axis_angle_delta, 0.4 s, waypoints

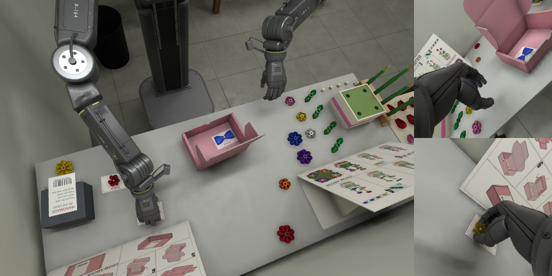R 700 -256 794, 0 0 -100, 99 -10 0, 23, tips 13 21 104, 18 55 105, 3 58 105, -11 52 102, -23 54 92. L 459 209 917, 0 1 -100, -99 15 0, 34, tips 13 -16 104, 17 -62 106, 4 -63 105, -10 -63 103, -23 -65 92. Base. Camera 794 -175 1584, -32 19 -93, 34 94 7

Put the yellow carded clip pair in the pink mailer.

right position: -0.1 0.0 1.1; rotation: 0.43 0.49 -0.76 0.5; gripper: 0.8; thumb: 0.0 0.9 -0.2; index: 0.0 -0.5 -0.2; middle: 0.0 -0.3 -0.1; ring: 0.0 -0.2 0.0; little: 0.0 -0.1 0.0
left position: 0.0 0.1 0.0; rotation: 0.88 0.06 0.46 0.2; thumb: -0.1 0.0 0.0; index: 0.0 0.0 0.0; middle: 0.0 0.1 0.0; ring: 0.0 0.0 0.0; little: 0.0 0.0 0.0
base: 0.0 0.1 0.0
